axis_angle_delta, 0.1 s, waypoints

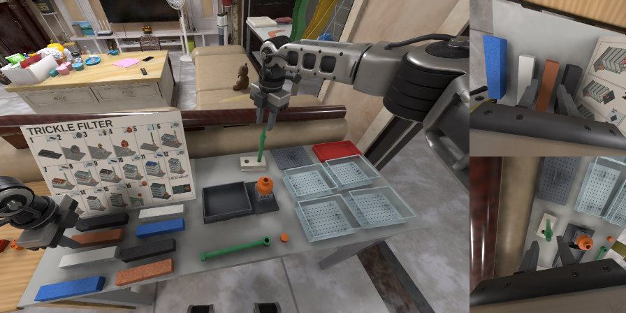R 581 -112 967, 0 0 -100, -79 -61 0, 36. L 292 420 819, 0 0 -100, 99 12 0, 39. Base. Camera 119 -2 1314, 67 -2 -74, -3 -100 0

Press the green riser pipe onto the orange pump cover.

right position: -0.2 -0.1 -2.2; rotation: -0.61 -0.75 -0.26 0.5
left position: 0.1 0.0 0.1
base: -0.1 0.0 0.0
